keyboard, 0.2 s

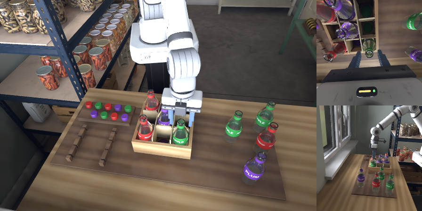R 45 528 425, 0 100 0, 98 0 -18, 50. Camera 702, -4 73 69, 100 5 0

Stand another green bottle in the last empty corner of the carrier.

> d4 r30 w1
